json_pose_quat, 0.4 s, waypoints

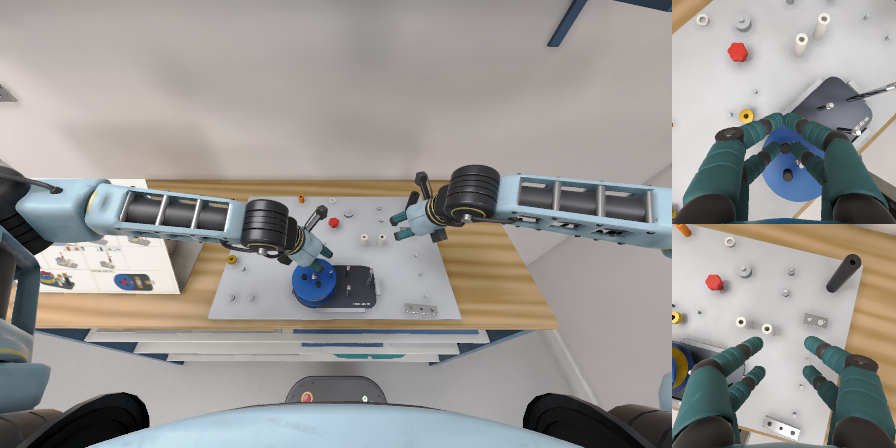R 463 -178 143, 41 12 -90, 26 -97 -1, 42, tips 19 -29 131, 19 29 131, -19 29 131, -19 -29 131. L 411 44 106, 31 -30 -90, -69 -72 0, 0, tips 19 6 130, 19 -7 130, -19 -10 131, -19 15 131. Base. Head 0 52. Camera 129 -1 580, 62 0 -78, 0 -100 0
{"right": {"position": [0.463, -0.178, 0.143], "rotation": [0.032, -0.968, -0.127, -0.216], "gripper": 0.042, "thumb": [0.019, -0.029, 0.131], "index": [0.019, 0.029, 0.131], "middle": [-0.019, 0.029, 0.131], "ring": [-0.019, -0.029, 0.131]}, "left": {"position": [0.411, 0.044, 0.106], "rotation": [0.081, 0.905, -0.365, 0.206], "gripper": 0.000, "thumb": [0.019, 0.006, 0.130], "index": [0.019, -0.007, 0.130], "middle": [-0.019, -0.010, 0.131], "ring": [-0.019, 0.015, 0.131]}, "base": [0.000, 0.000, 0.000], "head": [0.001, 0.899]}

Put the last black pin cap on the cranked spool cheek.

{"right": {"position": [0.464, -0.178, 0.144], "thumb": [0.019, -0.030, 0.131]}, "left": {"position": [0.400, 0.034, 0.100], "rotation": [0.086, 0.899, -0.380, 0.200], "thumb": [0.019, 0.004, 0.129], "index": [0.019, -0.003, 0.129], "middle": [-0.019, -0.005, 0.129], "ring": [-0.019, 0.009, 0.129]}}
